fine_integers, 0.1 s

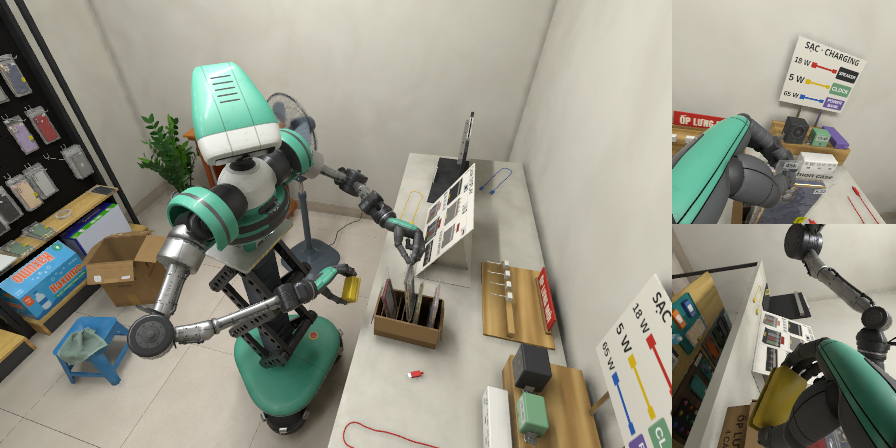R 379 -40 980, 65 41 -64, -22 91 35, 71, tips 15 3 125, 21 89 125, 4 90 125, -13 89 121, -27 85 109. L 556 19 1130, 41 -76 -51, -91 -34 -22, 0, tips 14 -40 123, 22 -50 125, 6 -51 124, -10 -43 56, -22 -42 51. Base. Camera 719 -670 1828, -39 67 -63, 88 47 -5
37872,-4037,97961,-1007,23252,5354,7091,1523,335,12474,2078,8900,12522,388,8953,12542,-1255,8934,12138,-2743,8545,10908,55633,1857,112995,19109,-15076,12670,0,1403,-3973,12289,2246,-4998,12504,619,-5145,12424,-1004,-4299,5581,-2201,-4193,5078,0,0,0

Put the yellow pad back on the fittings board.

37864,-4019,97989,-1009,23248,5350,5600,1580,2636,12373,2090,7659,12520,374,8349,12509,-1242,8644,12143,-2741,8548,10906,55021,1813,110069,18991,-15301,13118,9,1915,-6760,10894,1824,-3178,11575,491,-3941,11724,-1034,-4238,5606,-2148,-4150,5110,4,0,-1
